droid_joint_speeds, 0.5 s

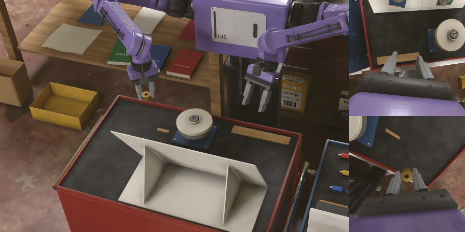R joints 136 60 50 121 79 97 -16, 428 -243 97, 1 0 -100, 62 -79 1, 31. L joints 145 54 52 139 72 71 44, 418 134 133, 45 -14 -88, -31 -95 0, 50. Torso joints 788. Base. Camera 1761 471 1403, -66 -31 -69, -35 93 -8

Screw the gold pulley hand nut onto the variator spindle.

[-0.20, -0.57, 0.26, -0.31, 0.25, -0.12, -0.90, 0.76, 0.00, 0.00, 0.00, 0.00, 0.00, 0.00, 0.00, 0.47, 0.000, 0.000, 0.000, 0.000]
